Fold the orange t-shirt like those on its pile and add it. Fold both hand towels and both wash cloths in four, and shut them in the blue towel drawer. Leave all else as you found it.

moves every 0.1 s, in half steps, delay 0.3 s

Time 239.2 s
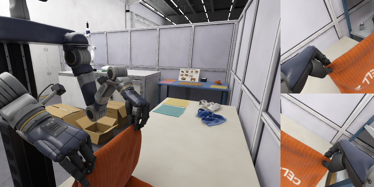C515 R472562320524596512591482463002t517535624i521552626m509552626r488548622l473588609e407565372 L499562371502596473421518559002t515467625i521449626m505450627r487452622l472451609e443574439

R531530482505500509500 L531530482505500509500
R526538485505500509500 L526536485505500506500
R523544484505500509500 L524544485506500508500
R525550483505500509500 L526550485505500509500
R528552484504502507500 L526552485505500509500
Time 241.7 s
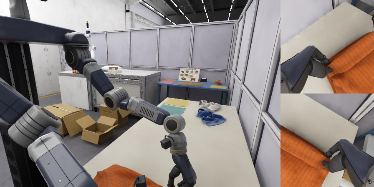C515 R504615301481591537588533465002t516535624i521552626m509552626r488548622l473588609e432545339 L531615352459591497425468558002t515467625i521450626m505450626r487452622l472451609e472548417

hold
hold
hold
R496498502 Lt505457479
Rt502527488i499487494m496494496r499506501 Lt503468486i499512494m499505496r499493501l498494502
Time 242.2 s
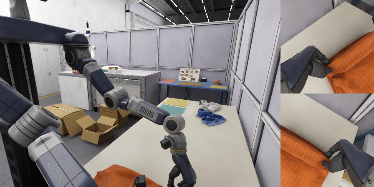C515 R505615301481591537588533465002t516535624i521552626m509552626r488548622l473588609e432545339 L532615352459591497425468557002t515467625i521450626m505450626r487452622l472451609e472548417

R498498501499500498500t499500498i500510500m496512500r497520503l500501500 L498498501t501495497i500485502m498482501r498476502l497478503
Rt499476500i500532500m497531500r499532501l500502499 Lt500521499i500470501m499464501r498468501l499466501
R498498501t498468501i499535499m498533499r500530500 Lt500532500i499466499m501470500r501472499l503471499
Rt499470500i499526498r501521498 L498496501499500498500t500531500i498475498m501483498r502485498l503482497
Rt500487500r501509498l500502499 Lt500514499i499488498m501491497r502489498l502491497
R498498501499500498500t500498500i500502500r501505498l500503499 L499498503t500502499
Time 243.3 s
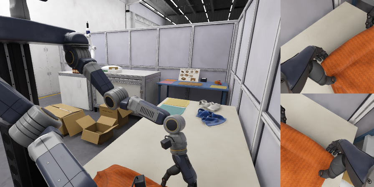C515 R505615301482592536588531465069t515505625i521589626m503588625r487588621l473587610e432546339 L532615352460591497425468558068t515495624i521412625m504411625r487411622l473413610e472548417

L498496501499500498500
R498498501
hold
R498498501499500498500
L498500501499500498500
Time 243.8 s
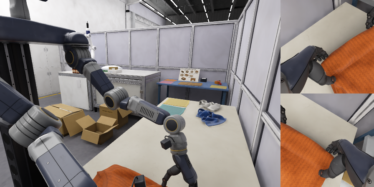C515 R505615301483592536589530465068t515505625i521588626m503588625r487589621l472590609e432546339 L533615351461592497424470558068t515494624i521412625m504411626r487411622l473409609e472548417

R498498501
hold
hold
hold
hold
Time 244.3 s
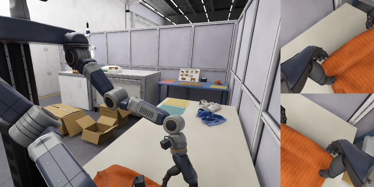C515 R506615300483592535589530465068t515506625i521588626m503588625r487589621l472590609e432546339 L533615351461592496424471558068t515494624i521412625m504411626r487411622l473409609e472548417

L496496502
R497496504
L496496505
hold
R496498502
hold
R496492502499500498500 L498492501499500498500
R498466501496500493500 L500466500497500495500
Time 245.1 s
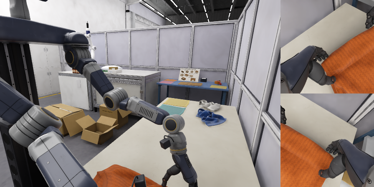C515 R506615301483592535589530465068t515506625i521588626m503588625r487589621l472590609e432546339 L533615352461592496424471558068t515494624i521412625m504411626r487411622l473409609e472549417

R502440499495500489500 L500440500495500489500
R501434502492500488500e504502534 L498434501493500486500
R495440503489498488500e502504535 L496440505493502486500
R490448503487494489500 L494448510497504486500
R486454503486492489500 L492454515500504482500
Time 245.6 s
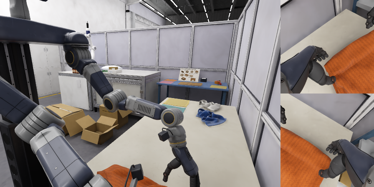C515 R507604300490594531590522464068t515506625i521588626m503588625r487589621l472590609e432547346 L533605351468595493422478559068t515494624i521412625m504411626r487411622l473409609e469554421

R476458501484490490500 L489458526502504481500
R469460500485490492500 L486458539502506481500
R460462500485490492500 L483462549502506481500
R453466500486490489500 L479466560502504481500
R444470500486492489500 L477470568501506484500
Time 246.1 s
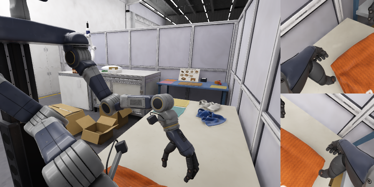C515 R502592300498598517595508468068t515506625i521588626m503588625r487589621l472590609e428552355 L532592357485599493422492562068t515494624i521412625m504411626r487411622l473409609e464561428

R436474499484492490500 L474474576501506484500
R432480499484490490500e457532517 L471482584502506481500
R432488499485490492500 L471488584502504483500
R457494500 L482494552502502490500
R484498499 L493498517
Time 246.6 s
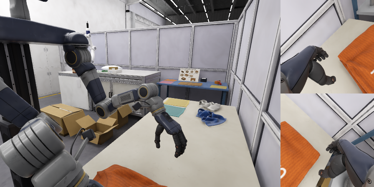C515 R487585299507600502597494477068t515506625i521588626m503588625r487589621l472590609e417562361 L527585376502600494425506566068t515494624i521412625m504411626r487411622l473409609e451570439

hold
hold
R498500501500500500500
hold
B500501500
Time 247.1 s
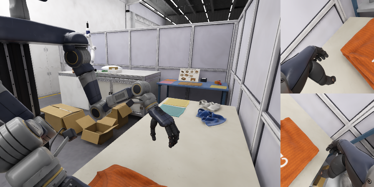C515 R482584298508600498597492479068t515506625i521588626m503588625r487589621l472590609e413564361 L525584383506600494426509566068t515494624i521412625m504411626r487411622l473409609e447572442

B499504500
B498508500
B498512500
R500496504 B497517500
B496521500
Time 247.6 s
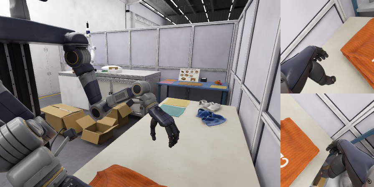C515 R482584300508600498597491479068t515506625i521588626m503588625r487589621l472590609e413564363 L525584384506600495426508566068t515494624i521412625m504411626r487411622l473409609e447572443

B495525500
B494529500
B493533500
B493536500
B492539500
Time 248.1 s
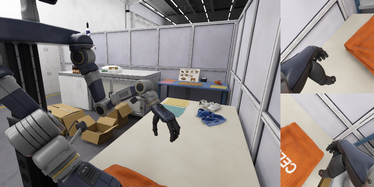C515 R486584312508600498597491479068t515506625i521588626m503588625r487589621l472590609e417564375 L529584396506600494426508566068t515494624i521412625m504411626r487411622l473409609e451572455

B491543500
B491547500
B490550500
B489553500
B489556500
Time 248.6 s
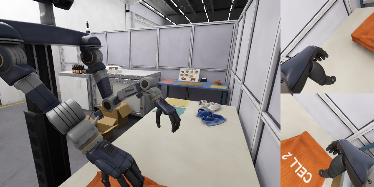C515 R492584334508600498597491479068t515506625i521588626m503588625r487589621l472590609e423564397 L535584418506600494426508566068t515494624i521412625m504411626r487411622l473409609e457572477

B489558500
B488560501
B487563501
B487565500
B487566500
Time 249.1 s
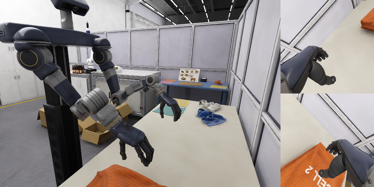C515 R501584364508600498597491479068t515506625i521588626m503588625r487589621l472590609e432564427 L544584449506600494426508566068t515494624i521412625m504411626r487411622l473409609e465572508

B487567500
B486569500
B486570500
B486570500
B486571500
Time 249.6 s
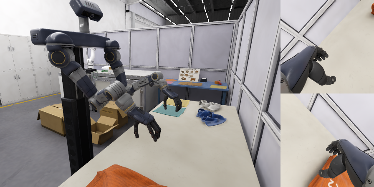C515 R511584400508600498597491479068t515506625i521588626m503588625r487589621l472590609e442564463 L554584485506600494426508566068t515494624i521412625m504411626r487411622l473409609e476572544

B486571500
B486571500
B486571500
B486570500
B486569500
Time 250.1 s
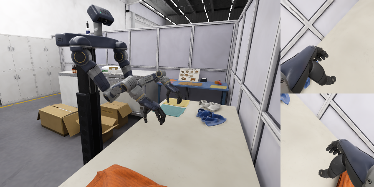C515 R522584439508600498597491479068t515506625i521588626m503588625r487589621l472590609e453564501 L565584523506600494426509566068t515494624i521412625m504411626r487411622l473409609e487572582

B486568500
B487567500
B487565501
B487563501
B488561500
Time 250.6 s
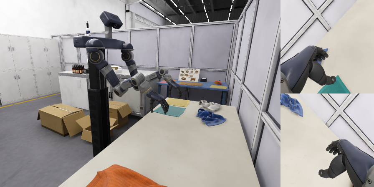C515 R532584476508600498597491479068t515506625i521588626m503588625r487589621l472590609e464564539 L575584561506600494426509566068t515494624i521412625m504411626r487411622l473409609e497572619

B488559500
L497498499 B488557500
B489554500
B490551500
B491548500
